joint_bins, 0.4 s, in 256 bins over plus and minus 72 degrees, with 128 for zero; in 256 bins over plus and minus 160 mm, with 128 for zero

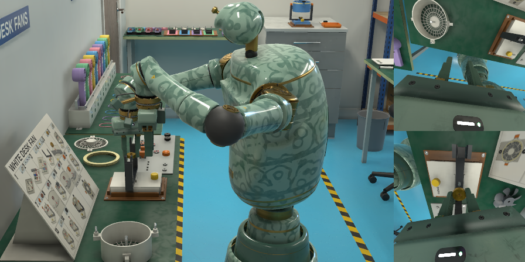R joints 84 16 -69 98 126 -137 -147, 480 -37 121, 0 0 -100, 99 10 0, 28. L joints 113 54 -82 115 150 -128 100, 446 240 242, -1 -1 -100, -16 -99 1, 34. Torso joints 246. Base. Camera 577 1683 807, -17 -93 -33, -98 17 1

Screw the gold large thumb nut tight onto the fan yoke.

120 128 129 127 118 130 123 0 128 128 128 128 128 128 128 78 128 128 128 128
